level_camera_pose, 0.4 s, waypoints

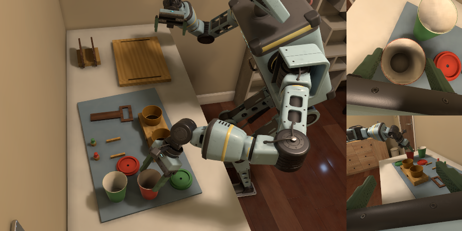R 23 737 1193, -4 7 -100, -100 -7 4, 110. L -32 901 556, -49 82 -31, -52 0 85, 77. Base. Camera 1006, 4 73 68, 100 -5 0
R506684548496507400400493504110 L492725389451582469448500585077 B500500500

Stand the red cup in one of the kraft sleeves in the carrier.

L492721391451582470449500586075
